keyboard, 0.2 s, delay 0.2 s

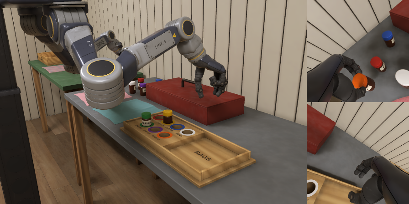R 172 270 888, 0 100 0, 93 0 37, 42, tips 15 18 124, 24 75 125, 6 76 125, -10 40 66, -21 39 60. L -164 357 1703, 0 100 0, -85 0 -53, 29, tips 15 -26 124, 24 -69 125, 6 -70 125, -10 -41 58, -22 -41 52. Base. Camera 474, -1 32 95, 100 4 0

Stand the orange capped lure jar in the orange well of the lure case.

L> d12 r10 s47 e3 x15
